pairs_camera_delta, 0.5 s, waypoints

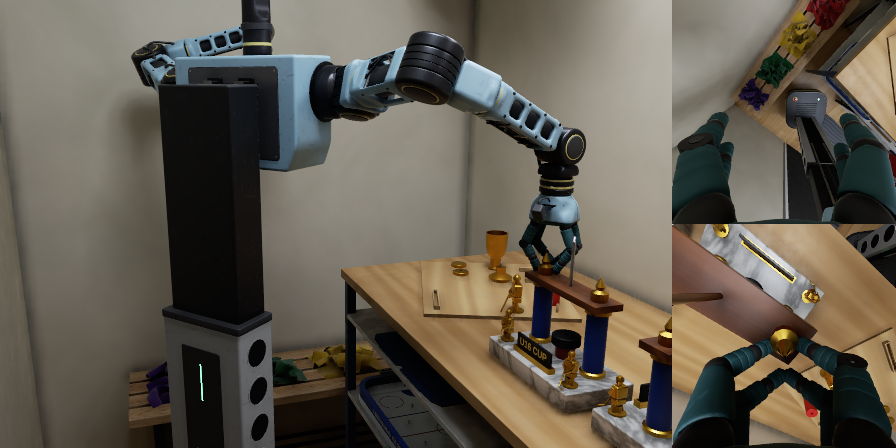R 401 74 1188, 1 97 24, -78 -14 60, 19, tips 17 -17 130, 19 18 130, -19 6 127, -19 -4 126. L -200 -305 1763, 0 97 23, 85 12 -52, 112, tips 19 66 131, 19 -66 131, -19 -66 131, -19 66 131. Base. Camera 534, -1 -97 -23

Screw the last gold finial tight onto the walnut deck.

R: position x=-3 y=+1 z=-3 rotation rx=-0.1 ry=+0.4 rz=+0.3 grip=+13 thumb thumb_x=+0 thumb_y=-8 thumb_z=+0 index index_x=+0 index_y=+8 index_z=+0 middle middle_x=+0 middle_y=+12 middle_z=+2 ring ring_x=+0 ring_y=-14 ring_z=+3 | L: position x=-1 y=+0 z=-1 rotation rx=+0.0 ry=+0.0 rz=-0.1 | base forward=+0 left=+0 turn_left=+0.0
